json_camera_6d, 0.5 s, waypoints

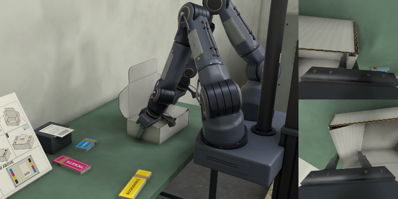R 87 36 1734, -37 76 54, -57 27 -78, 60. L -36 145 1581, -41 72 56, -56 28 -78, 9. Base. Camera 1483, 1 -94 -34
{"right": {"position": [0.087, 0.036, 1.734], "rotation": [0.734, 0.594, -0.329, -0.569, 0.273, -0.776], "gripper": 0.060}, "left": {"position": [-0.036, 0.145, 1.581], "rotation": [0.718, 0.632, -0.291, -0.561, 0.279, -0.779], "gripper": 0.009}, "base": [0.000, 0.000, 0.000]}

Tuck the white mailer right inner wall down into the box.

{"right": {"position": [0.098, 0.067, 1.763], "rotation": [0.712, 0.641, -0.285, -0.563, 0.280, -0.778], "gripper": 0.060}, "left": {"position": [-0.037, 0.147, 1.583], "rotation": [0.711, 0.644, -0.283, -0.561, 0.277, -0.780], "gripper": 0.009}, "base": [0.000, 0.000, 0.000]}
